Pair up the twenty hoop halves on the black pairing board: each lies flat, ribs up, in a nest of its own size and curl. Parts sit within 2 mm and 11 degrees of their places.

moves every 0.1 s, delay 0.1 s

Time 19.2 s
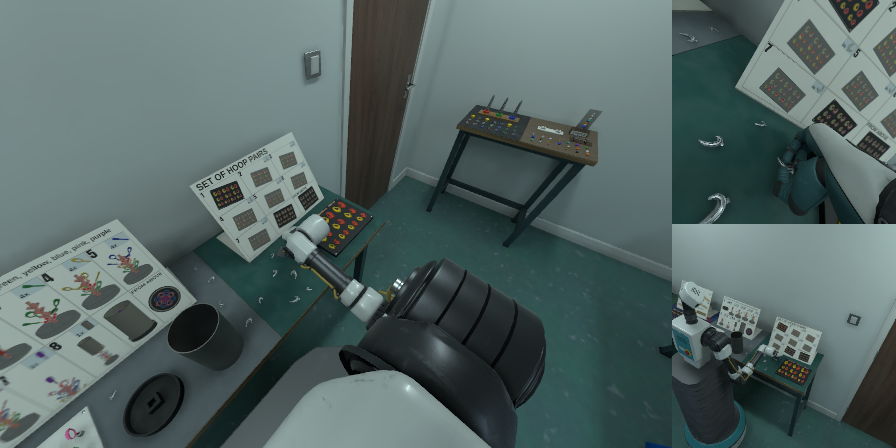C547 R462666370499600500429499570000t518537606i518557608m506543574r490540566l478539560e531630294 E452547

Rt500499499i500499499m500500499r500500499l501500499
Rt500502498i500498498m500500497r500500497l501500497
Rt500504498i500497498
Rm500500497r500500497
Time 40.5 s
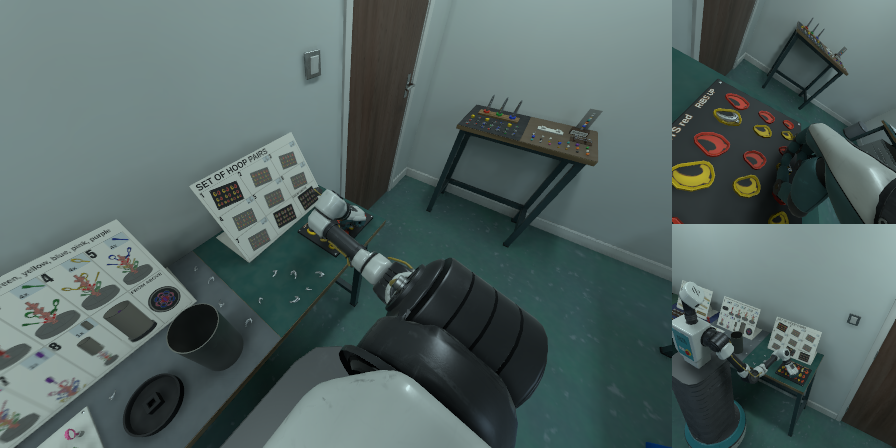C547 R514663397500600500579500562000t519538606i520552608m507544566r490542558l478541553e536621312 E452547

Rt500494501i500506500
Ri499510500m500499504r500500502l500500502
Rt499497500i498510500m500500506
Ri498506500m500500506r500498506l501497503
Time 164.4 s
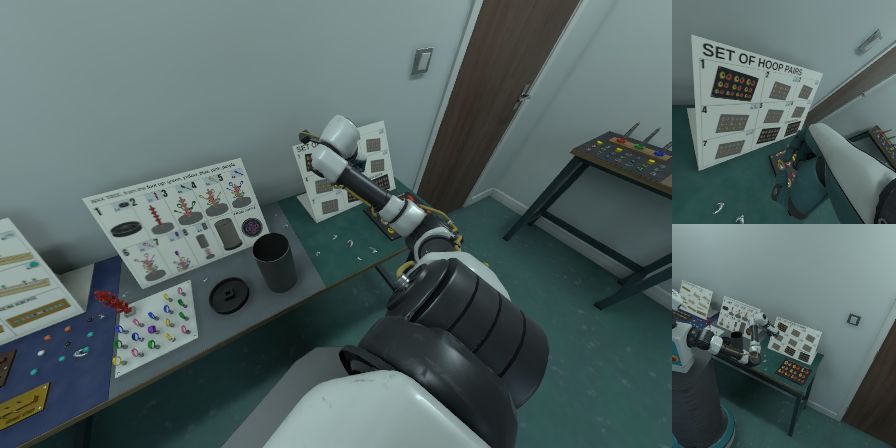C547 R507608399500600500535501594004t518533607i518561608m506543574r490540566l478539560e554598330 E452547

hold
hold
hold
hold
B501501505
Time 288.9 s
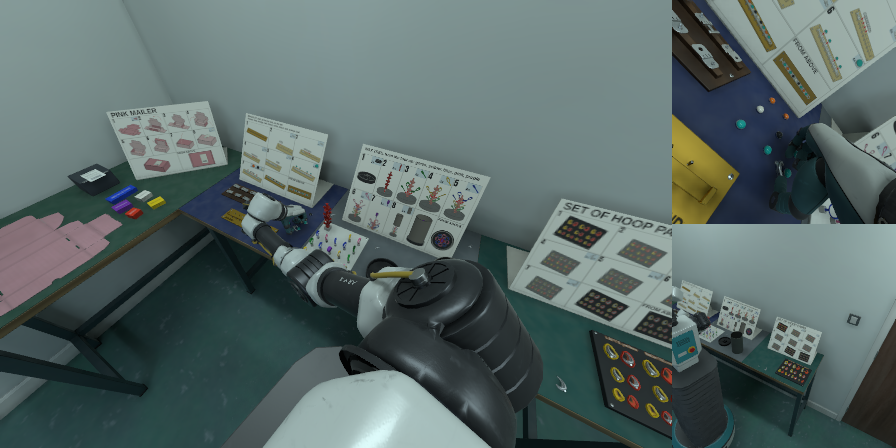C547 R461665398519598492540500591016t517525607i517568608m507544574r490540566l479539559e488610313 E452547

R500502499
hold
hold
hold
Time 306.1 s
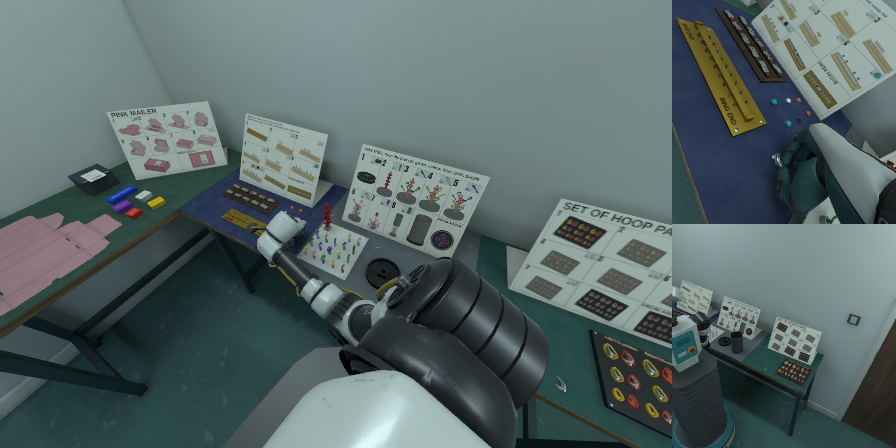C547 R459666384500600500498500600000t518538607i519555609m506543574r490540566l478539560e508628296 E452547

Ri500498497m500500497r500500497
Rt500503498i500496498l501500497
Rm500500497r500500497l501500497
Rm500500497r500500497
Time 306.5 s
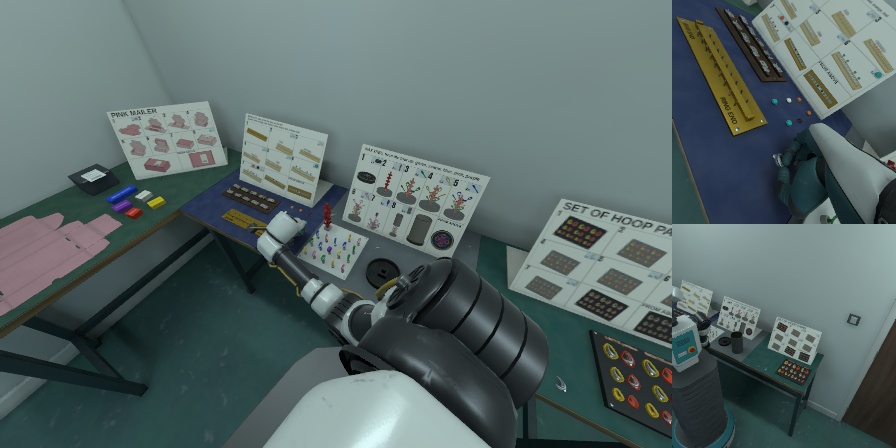C547 R459666384500600500498500600000t517537606i519554607m506544572r490540564l479539558e508628296 E452547

Rm500500497l500500498
Rm500500497r500501497l500501498
R500498498t500503499m500500497
R500496498
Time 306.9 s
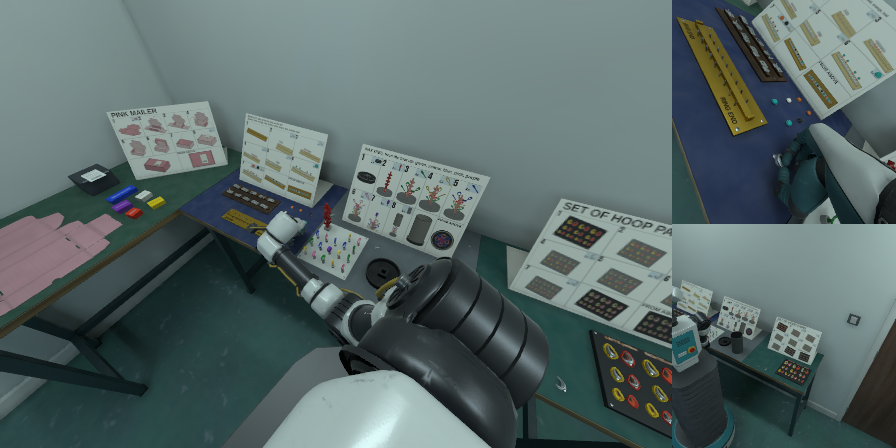C547 R459666384500600500498500600000t518537606i519554607m507544568r490540561l479539555e508628296 E452547

R500493499m500501498r500501499l500501499
R500490499t500502499i500498499
R500488500m500500501r500501500
R500489499l500500501
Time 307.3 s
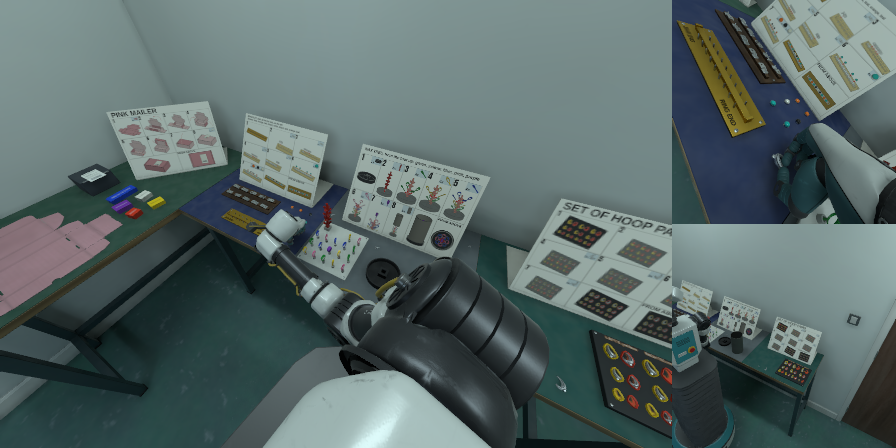C547 R459664383500600500498500600000t517537606i519554608m507545565r490541559l479541553e508628296 E452547

R500492499m500499502r500500501
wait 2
R500498499
hold
R500495499500498500500
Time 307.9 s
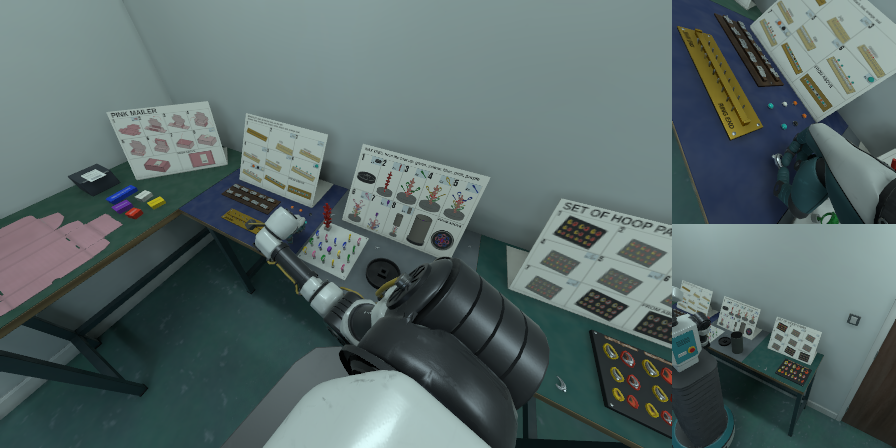C547 R459662384500600500498500600000t517537606i519554608m507543567r490541560l478541554e508628296 E452547

R500489499500496500500
R500481499500492501500
R500473499500489501500
R500465498500485500500
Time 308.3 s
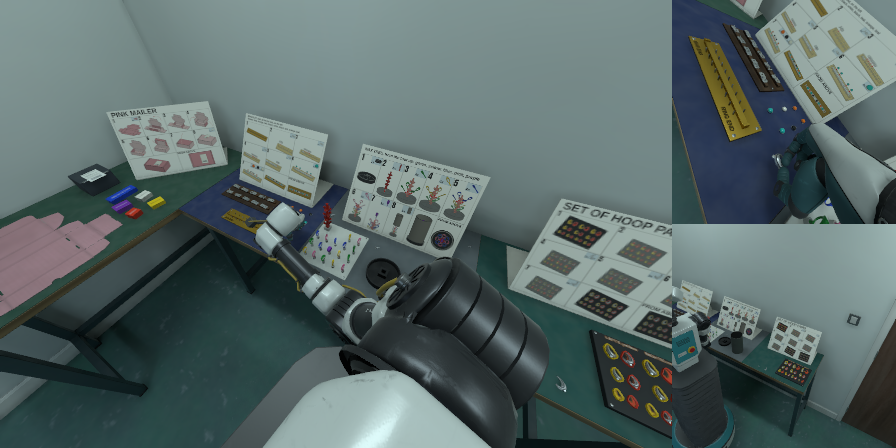C547 R459657384500600500490500600000t517537606i519554608m507543567r490541560l478541554e509628297 E452547

R500459499500482500500
R500455499500481500500
R500454499500480500500
R499454499500480500500
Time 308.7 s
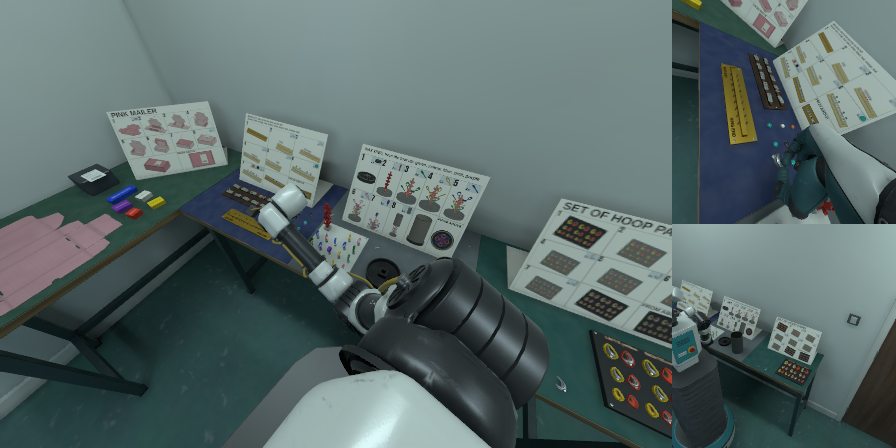C547 R459644384500600500470500595000t517537606i519554608m507543567r490541560l478541554e513626303 E452547

R500454499500480500500
R500454499500481500500t500503499
R500455499500481500500i500497499
R500455499499480500500m500501499r500500499
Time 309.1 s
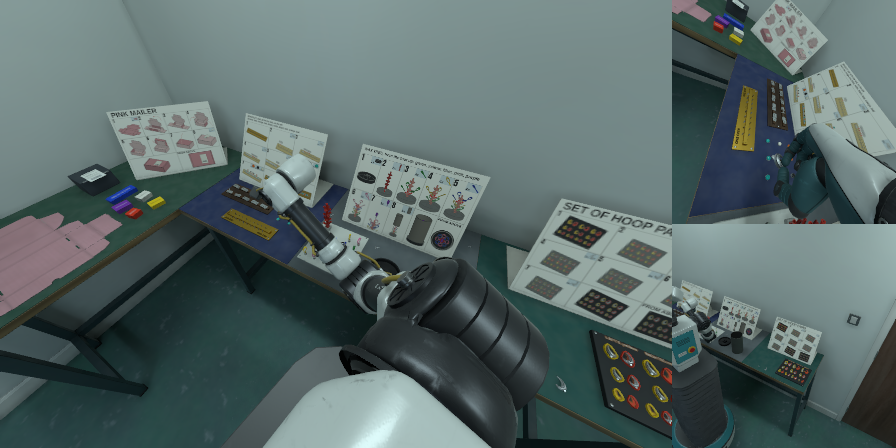C547 R459624384500600501442500581000t517537606i519554608m507543567r490541560l478541554e517621313 E452547

R500454498499480500500l500500499
R500453498500480500500
R500455499500481500500i501497498
R500457499499482501500t501504498i501496498
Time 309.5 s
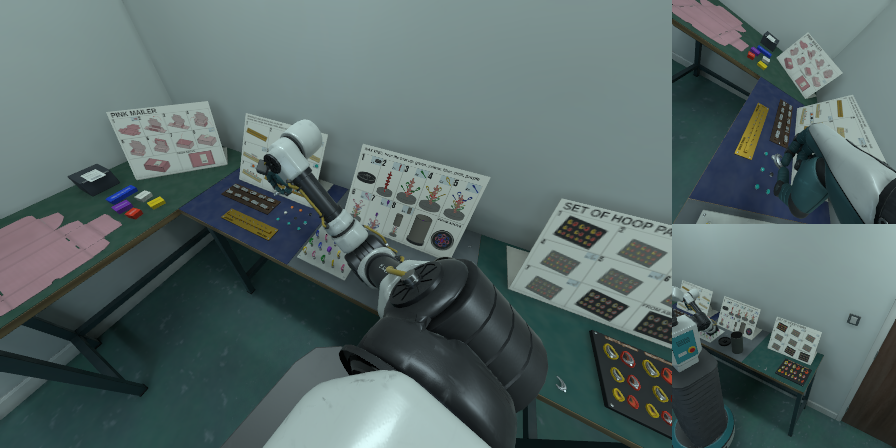C547 R459608383501600500424500565000t517537606i519554608m507544566r490541559l478541554e519611325 E452547

R499461499499483501500m500500499
R500468499500486500500
R500475498500490500500t500503499i500497499m500500501
R500484498500494500500r500500501l501500501
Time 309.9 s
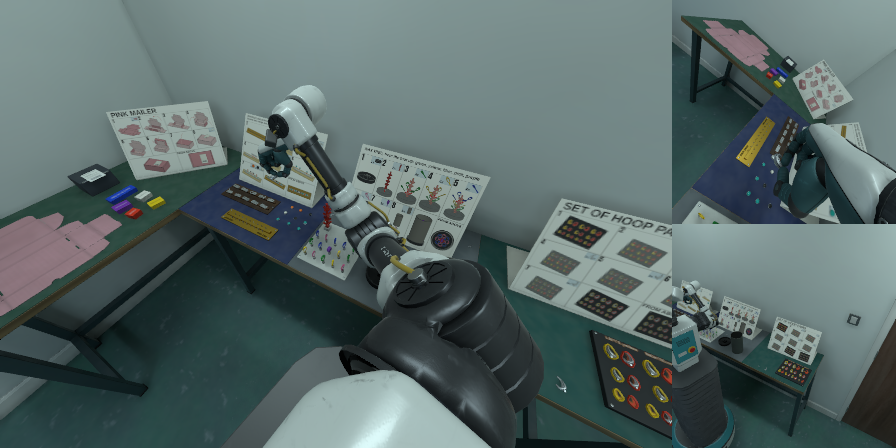C547 R458593384500600500411500545000t518537606i519553608m507544566r490541559l478541553e519601334 E452547

hold
hold
hold
hold
B499498495
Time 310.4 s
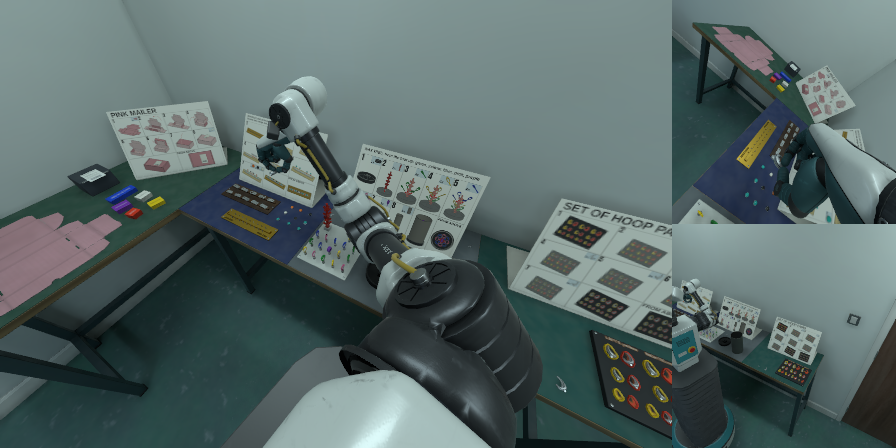C547 R459590383500600500408500540000t517537607i519553609m507544567r490541560l479541554e519598336 E452547

B497494487
B494490477
R503497499500500501500 B491486467
B489483458
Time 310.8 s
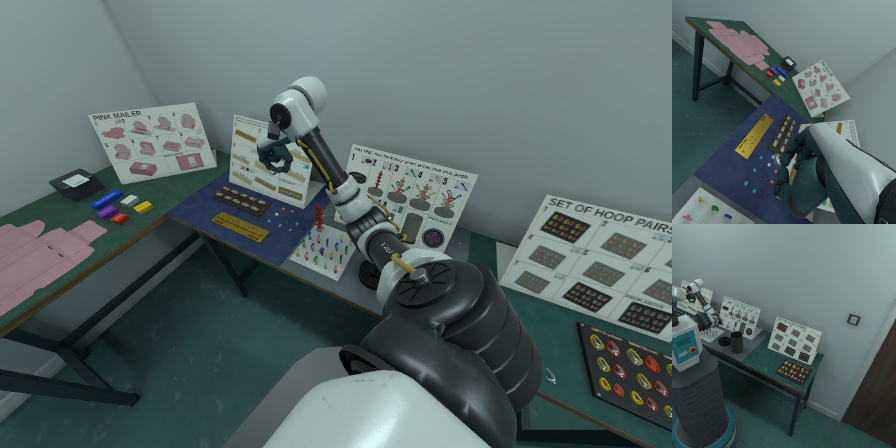C547 R459590384501600500408501540000t517537607i519553609m507544567r490541560l479541554e521598336 E452547

B487480451
B485477443
B483474436
B482471431
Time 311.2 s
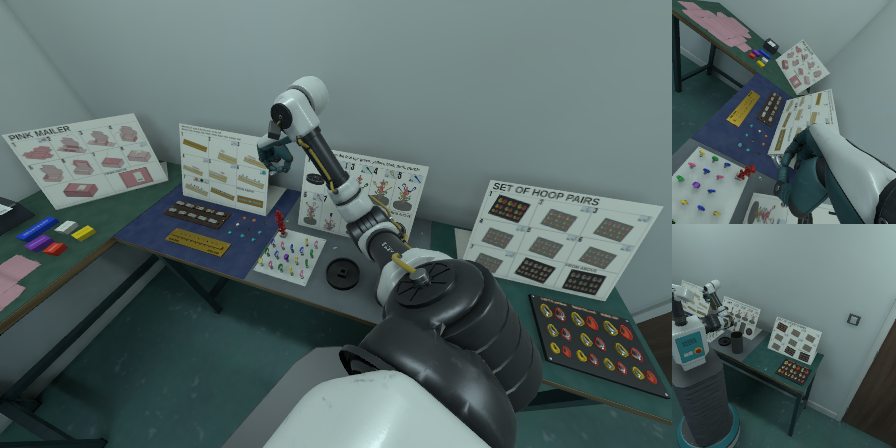C547 R459590383500600500408500540000t517537607i519553609m507544567r490541560l479541554e516598336 E452547

B480469426
B478468421
B478468419
B478468420
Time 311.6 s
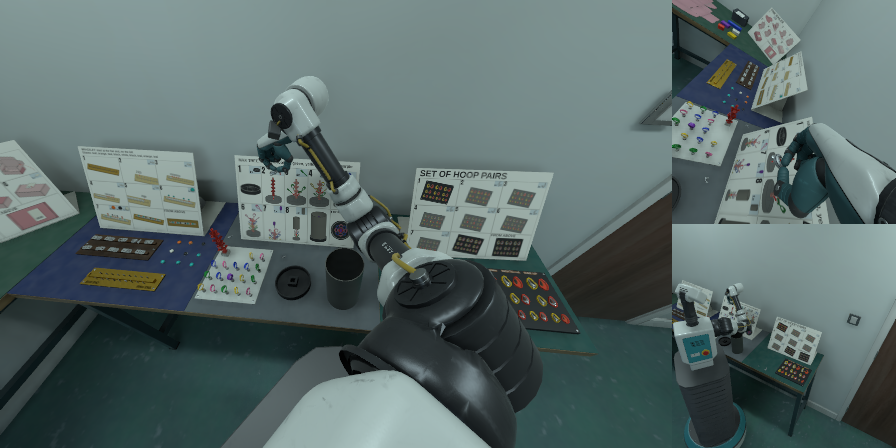C547 R459590383500600500408500540000t517537607i519553609m507544567r490541560l479541554e515598335 E452547

R498498497 B478467419
B478467419
B479469423
B479470426
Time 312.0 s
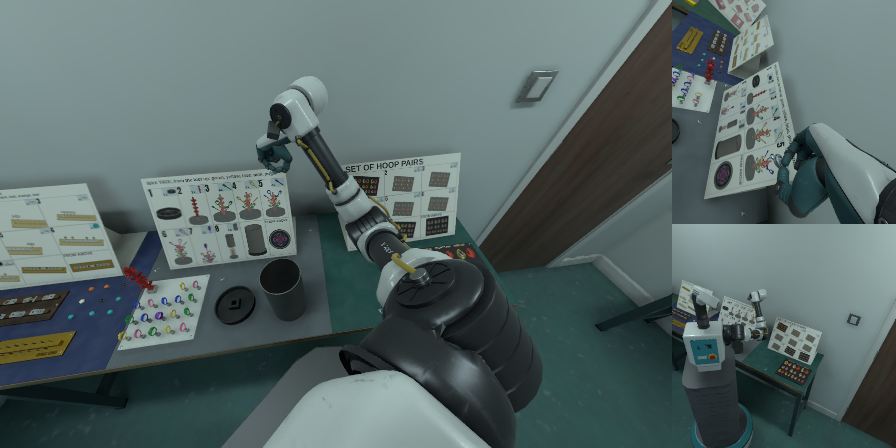C547 R458590383500600500408500540000t517537607i519553609m507544567r490541560l479541554e519598335 E452547

B481472431
B483474437
B485476442
B488480451
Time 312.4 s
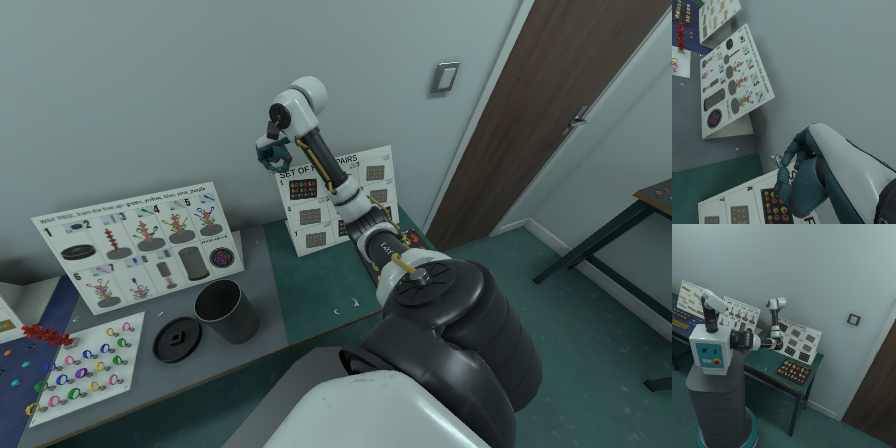C547 R458589383499600500408500540000t517537607i519553609m507544567r490541560l479541554e515598335 E452547

B490483458
B491486467
B494490477
B497494486
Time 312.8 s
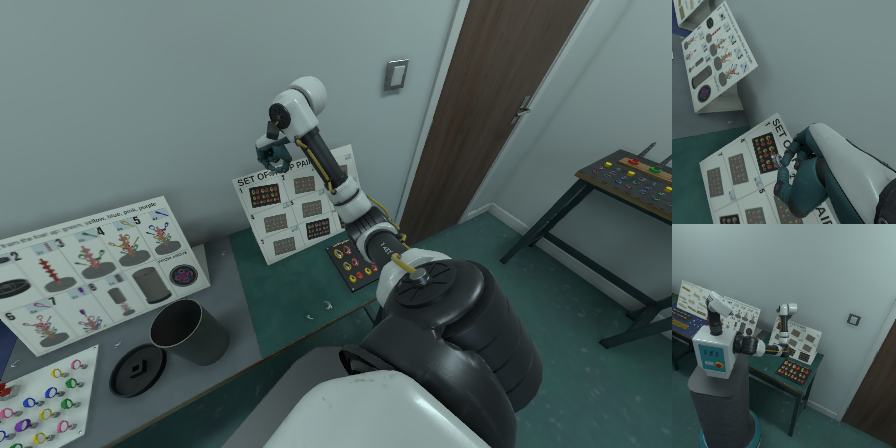C547 R458590383499600500408500540000t517537607i519553609m507544567r490541560l479541554e517598335 E452547

hold
hold
R503503501500498500500 B500500500
R512508504500495500500
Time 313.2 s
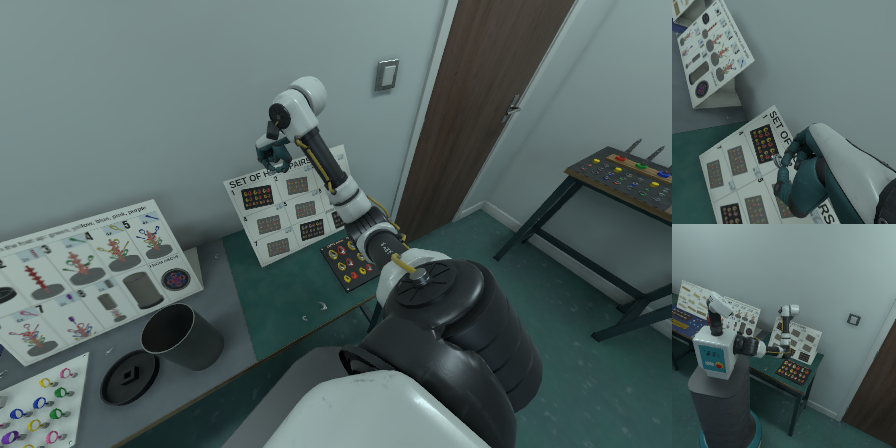C547 R458590383500600500408500540000t517537607i519553609m507544567r490541560l479541554e519598335 E452547

R523514507500492500500
R530519510500489500500
R536526512500485500500
R539529513500483500500
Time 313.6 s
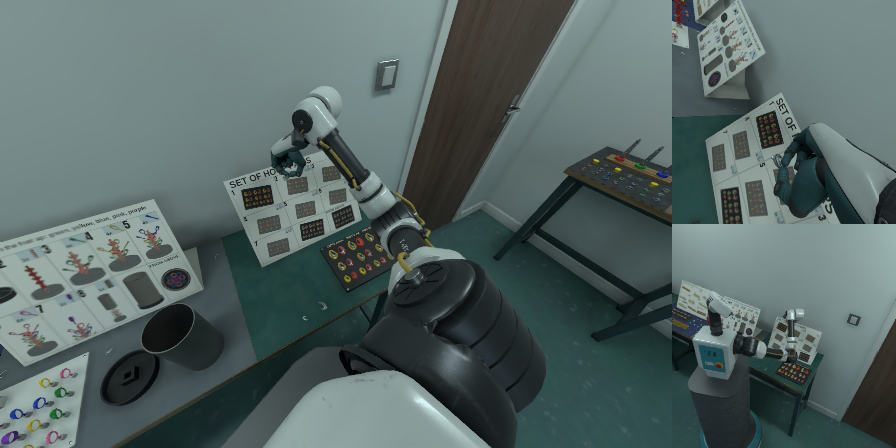C547 R468597387500600500404500528000t517537607i519553609m507544567r490541560l479541554e534596337 E452547

R541531513500483500500
R541531511500483501500i501496497
R542532509500483501500t500503498
R542531507500483500500t500504498i501495497m500500499r499500499l500500499
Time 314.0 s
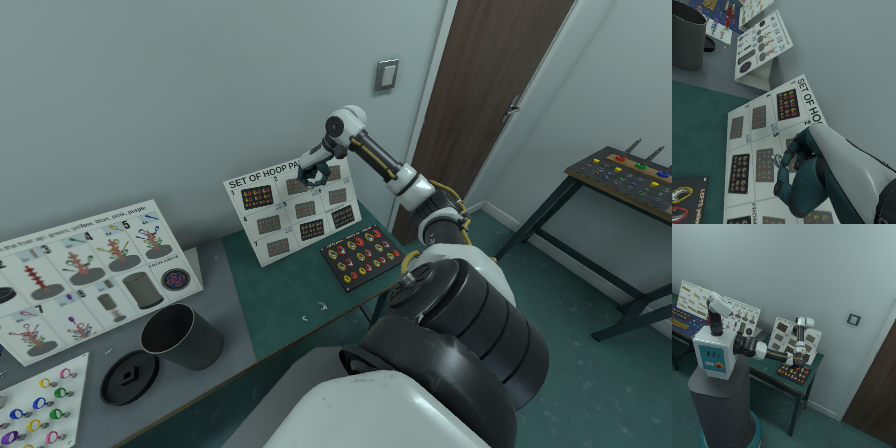C547 R484610392500600500400500504000t517537607i519553609m507544567r490541560l479541554e555587336 E452547

R541531504500483500500r499501499
R541531502500483500500t500503499i501497498
R542531500500483500500m500500501
R542531498500483499500r500500501l500499501
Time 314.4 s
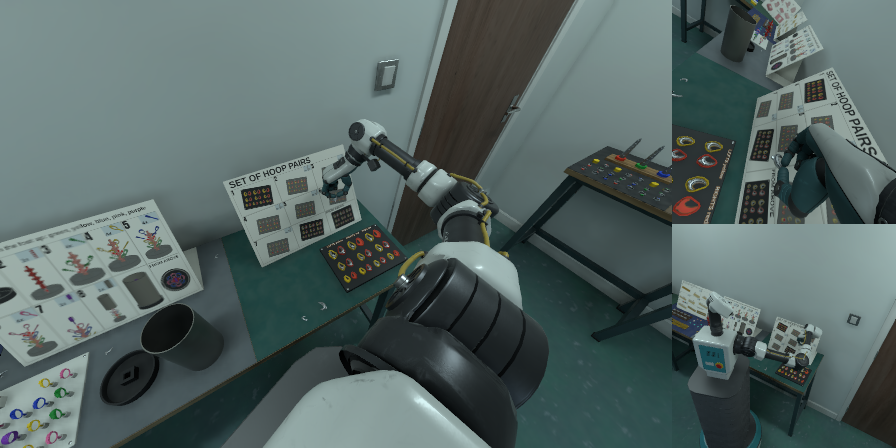C547 R501624394500600500402500480000t517537607i519553608m507544566r490542559l478541553e564580334 E452547

R543533495500482499500
R543533493500482500500
R543534493500482500500
R541534493501483500500
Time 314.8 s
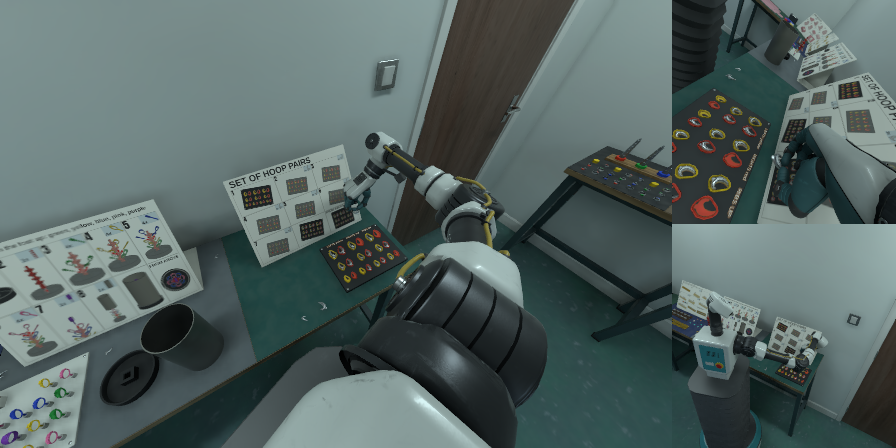C547 R517636393500600500409500459000t517537607i520553608m507544567r490542560l478540554e566580333 E452547

R538533493501483499500
R534531494500484499500
R524527495500487499500t500504498i500496498
R514521495500491499500r500500499
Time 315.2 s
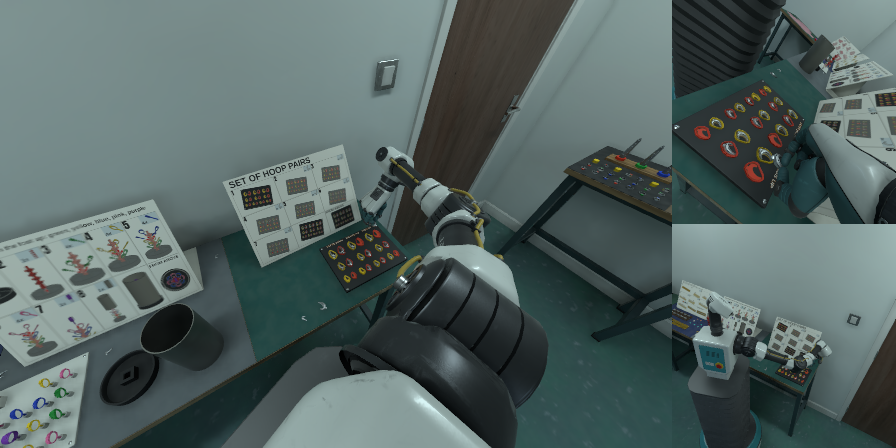C547 R534652391499600500422499438000t517537607i520553608m507544567r490542560l478540554e562586332 E452547

R507513496500494499500m500500499l501501499
R503506497i501497498
R501501498t501503498l501500500
Rm500500501r500500501
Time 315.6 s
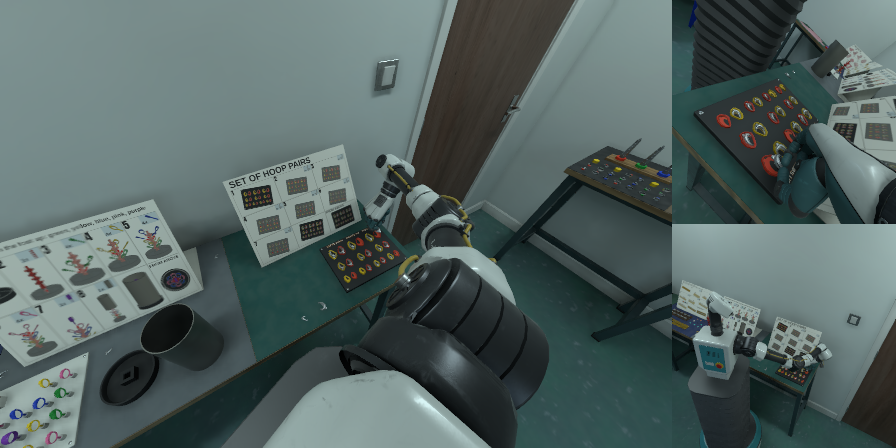C547 R537657391500600500426500432000t517537607i519553608m507544567r490542559l479541554e557590333 E452547

hold
hold
hold
hold
hold
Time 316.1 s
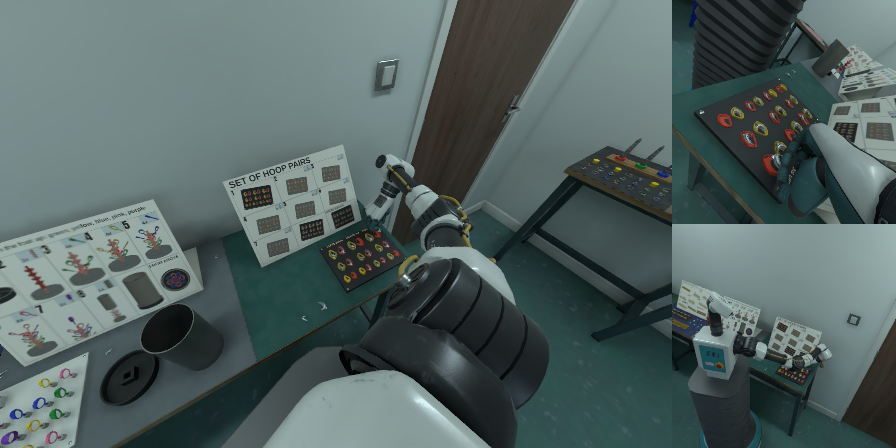C547 R537657391500600500426500432000t518537607i519553608m507544568r490542560l479540554e557590333 E452547

R500497497
hold
hold
hold
R499502497
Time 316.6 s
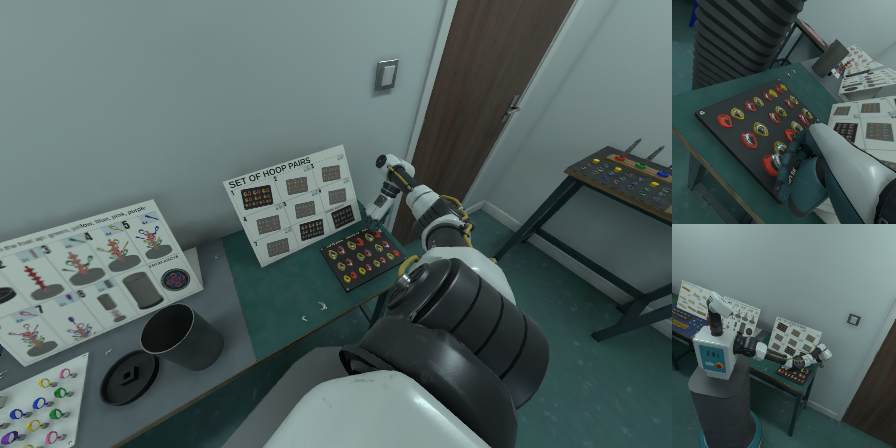C547 R537657391500600500426500432000t518537607i519553608m507544568r490542560l479540554e557590333 E452547

R499507496
R499509496
R499507497
R499505497
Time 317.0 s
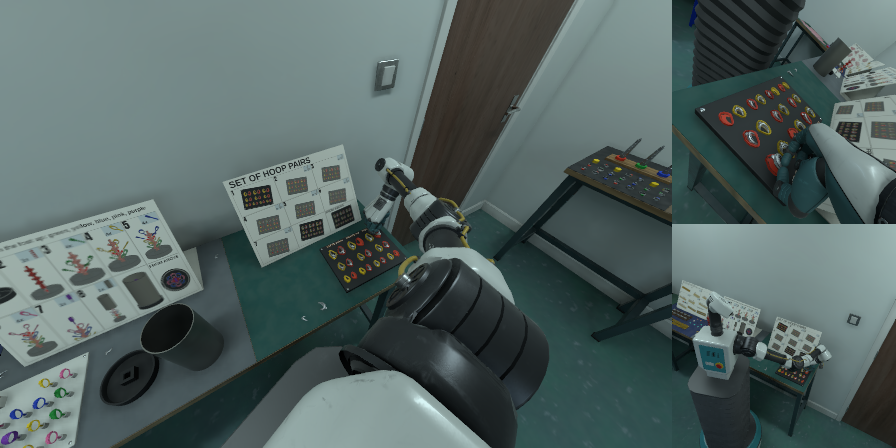C547 R537660390500600500426500432000t518537607i519553608m507544568r490542560l479540554e556591333 E452547

R499503497
R500500497501500500500
R500499498
hold
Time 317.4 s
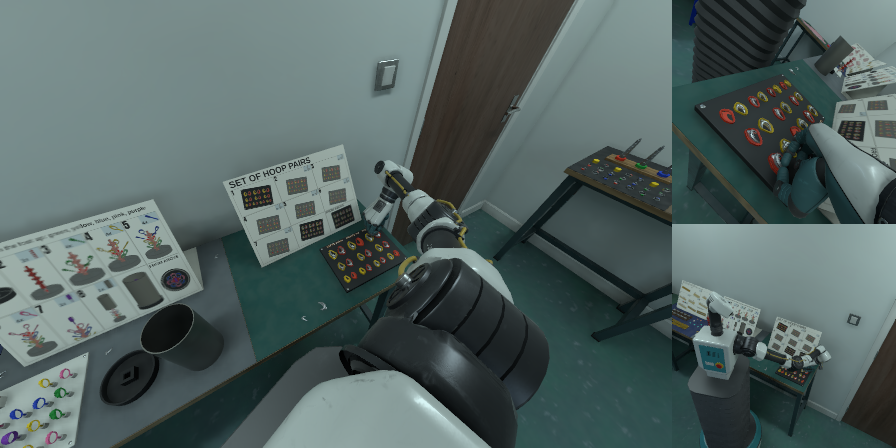C547 R537662390500600500426500432000t518537607i519553608m507544568r490542560l479540554e555592333 E452547

hold
hold
Rt500503499i500498499
Rt500501500i500499500
Rt500499500i500501500
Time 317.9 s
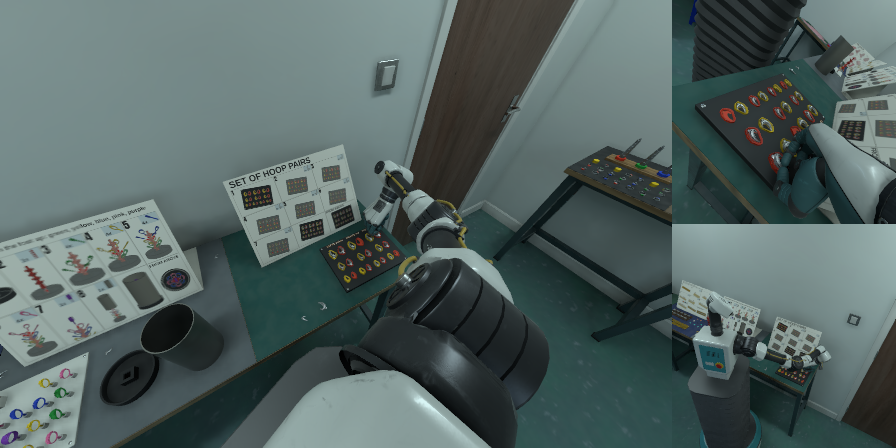C547 R537662390500600500426500432000t518537607i519553608m507544568r490542560l479540554e555592333 E452547

Rt500496500i500503500
Rt500494500i500506500
Rt500496500i499507500m500499503r500500502l500500502
Rt500499500m500499505r500498503l500499504
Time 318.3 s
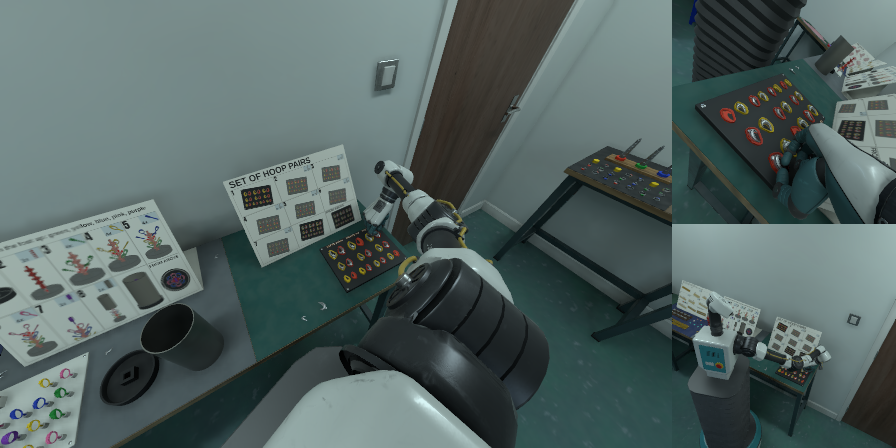C547 R537662390500600500426500432001t518534607i519556608m507544568r490542560l479540554e555592333 E452547

Ri499504500m500499505r500498504
Ri499503500m499500504
Rr500500502l500500502
Rr500500502
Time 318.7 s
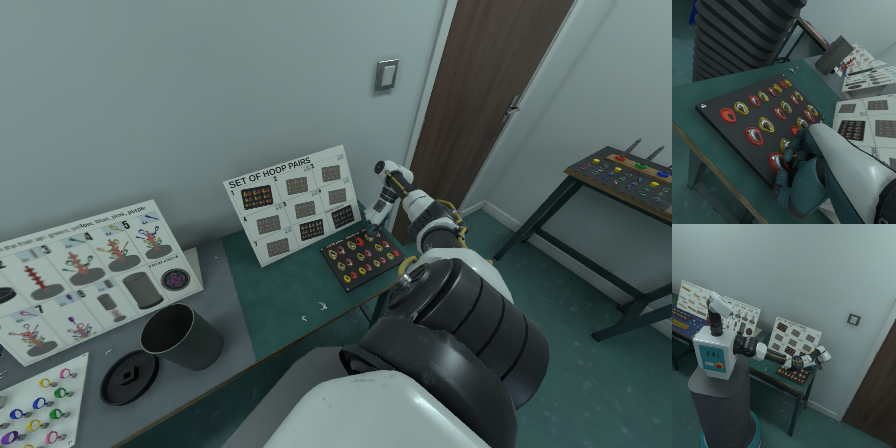C547 R537662390500600500426500432004t518533607i518561608m507543573r490540564l478539558e555592333 E452547

Ri499501500
Rr500500501
Ri499500500
R499497497
R499494497
R500490498i500499500
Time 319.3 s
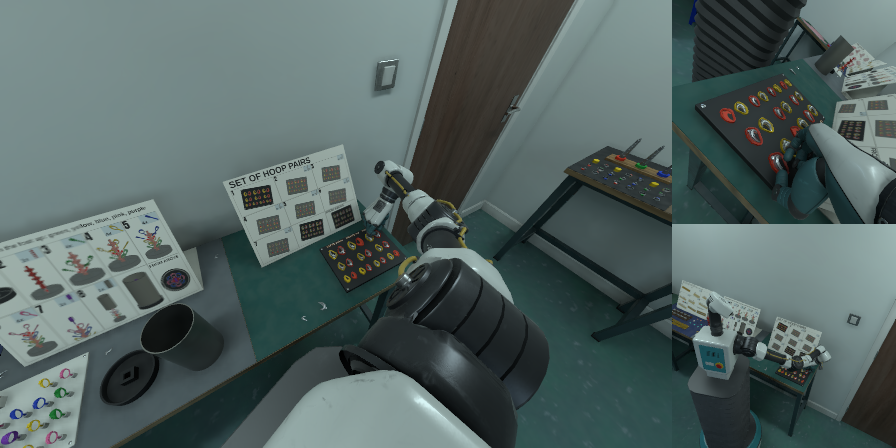C547 R537662390500600500426500432005t518533607i518562608m506543574r490540566l478539559e555592333 E452547

R500486498
R499485496
R496486493500499500500i500499500
R492488487
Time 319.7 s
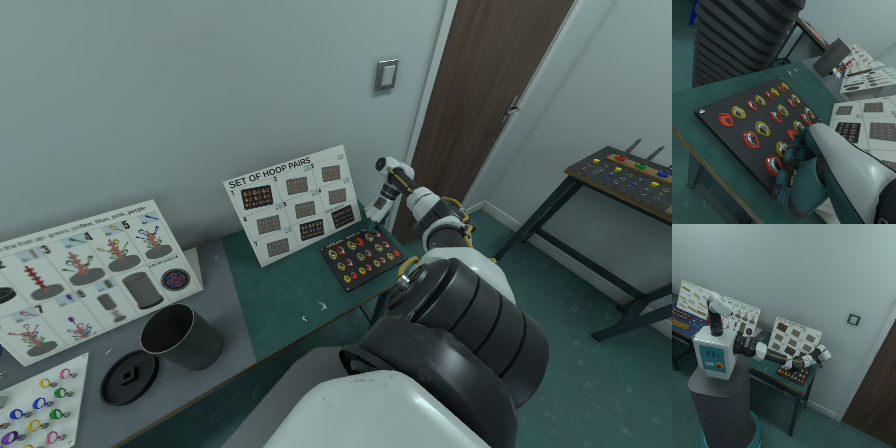C547 R537659390500600501426500432005t518533607i518562608m506543574r490540566l478539559e559590332 E452547

R487490480500498500500
R482491472500497500500
R477493465500496501500
R473494460500496501500
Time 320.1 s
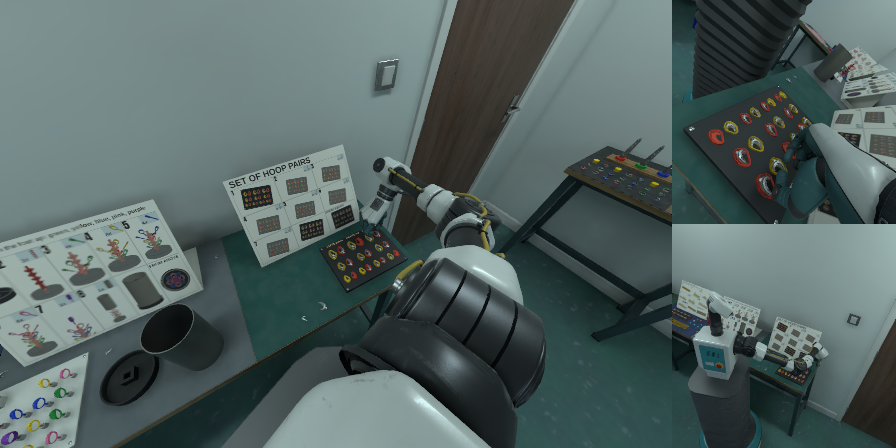C547 R533655384501600501428501431005t518533607i518561608m506543574r490540566l478539559e568585329 E452547

R470496456500495500500
R468497454499495500500
R468498454499495501500
R469498455500496501500
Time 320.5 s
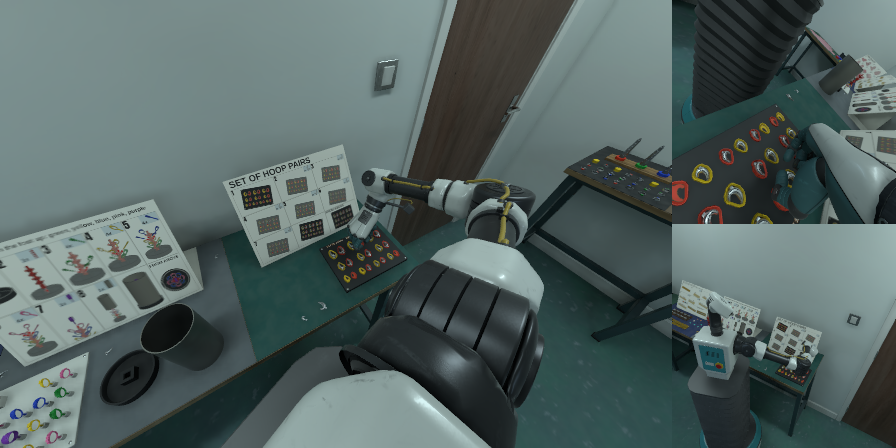C547 R521654366501600501433501425005t518533607i518561608m506543574r490540566l478539559e576573328 E452547

R469497456500496501500
R469497456500495501500
R469498455500495500500
R469498455500495500500
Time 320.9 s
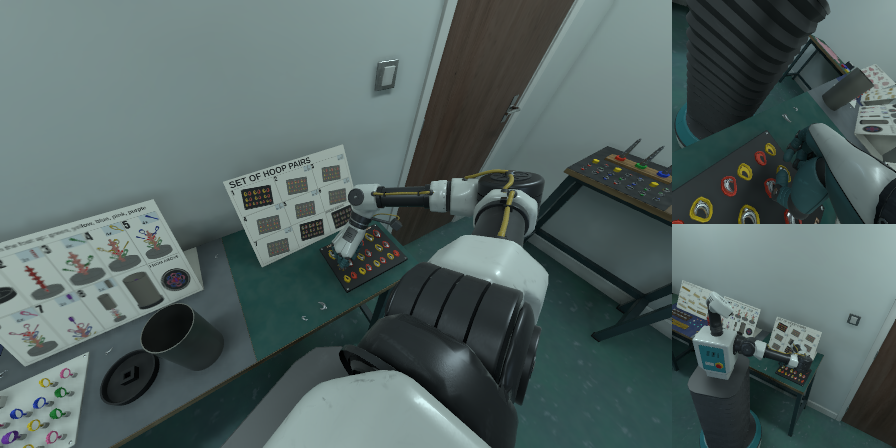C547 R509653348500600501438501421005t518533607i518561608m506543574r490540566l478539559e578569328 E452547

R468499456500495501500
R470501458500495501500
R472503462500496500500
R477506469500497500500
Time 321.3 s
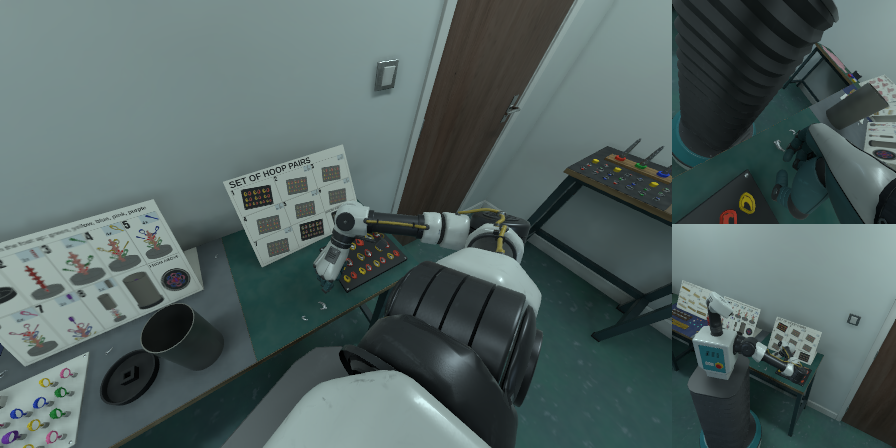C547 R498654333500600501443500418005t518533607i518561608m506543574r490540566l478539559e577589319 E452547

R483508478500498500500
R490509487500498500500
R495506493
R498503497
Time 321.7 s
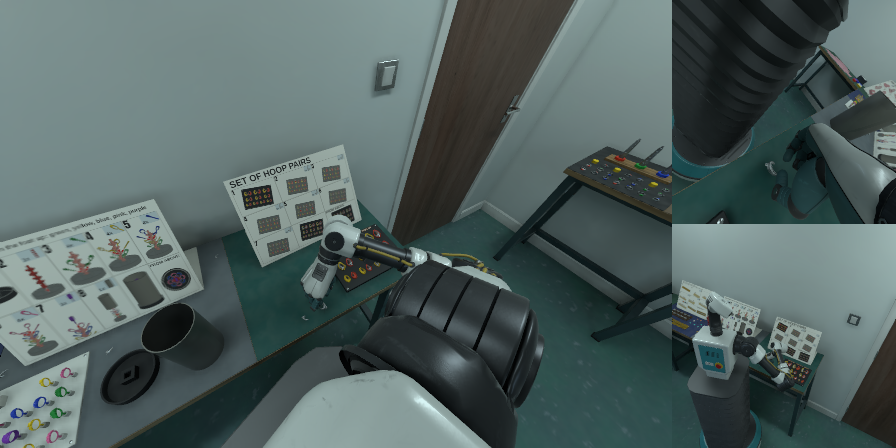C547 R490657322499600501447500415005t518533607i518561608m506543574r490540566l478539559e569610307 E452547

hold
hold
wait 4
R499500500
R498501501
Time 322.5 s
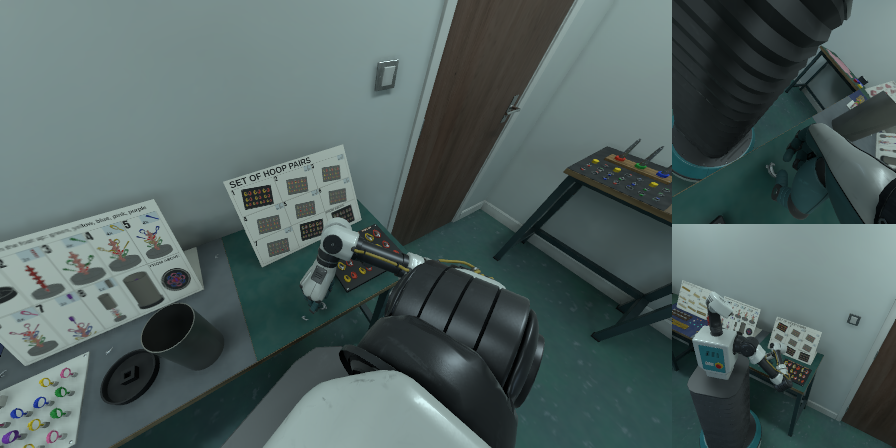C547 R489658321500600501447500415005t518533607i518561608m506543574r490540566l478539559e568611305 E452547

hold
hold
hold
R498505501
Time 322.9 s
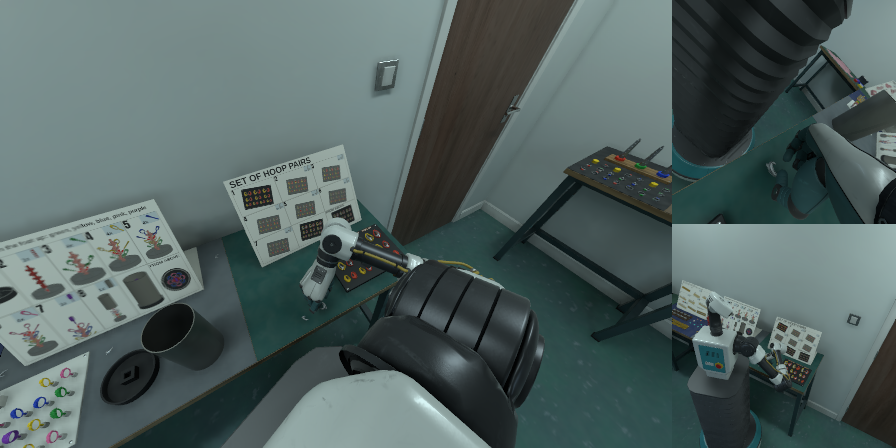C547 R489658321500600501447500415005t518533607i518561608m506543574r490540566l478539559e568612305 E452547

R497511502499501499500
R496514503
R496512503
R497510501500501500500
